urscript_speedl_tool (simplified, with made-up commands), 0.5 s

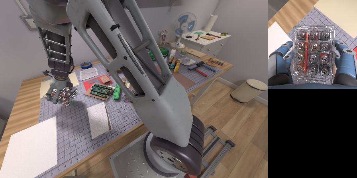R -460 427 367, -51 86 -1, 17 12 98, 109, tips 18 -62 148, 18 63 147, -18 60 147, -18 -63 148. Base. Camera 1336, 0 73 69, 100 0 0

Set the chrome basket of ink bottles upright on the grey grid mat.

speedl(in_tool([0.020, -0.024, 0.141, 0.06, -0.01, -0.11]), a=5)
rq_move(65)
set_thumb([0.000, 0.000, 0.000])
set_index([0.000, 0.000, 0.000])
set_middle([0.000, 0.000, 0.000])
set_ring([0.000, 0.000, 0.000])
set_base([0.000, 0.000, 0.000])
